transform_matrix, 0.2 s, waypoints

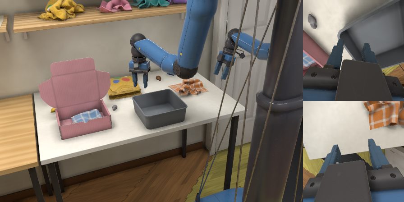R 461 -133 903, 0 32 -95, 100 0 0, 64. L 465 332 936, 0 0 -100, -63 -77 0, 43. Base. Camera -831 763 1584, 82 -31 -48, -37 -93 -3
right matrix: -0.001 1.000 0.000 0.461 0.946 0.001 0.323 -0.133 0.323 0.001 -0.946 0.903; gripper: 0.064
left matrix: 0.773 -0.634 -0.004 0.465 -0.634 -0.773 0.003 0.332 -0.005 0.000 -1.000 0.936; gripper: 0.043
base: 0.000 0.000 0.000

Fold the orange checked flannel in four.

right matrix: -0.001 1.000 0.000 0.470 0.962 0.001 0.273 -0.129 0.273 0.000 -0.962 0.902; gripper: 0.061
left matrix: 0.658 -0.753 -0.003 0.470 -0.753 -0.658 0.004 0.292 -0.005 0.000 -1.000 0.934
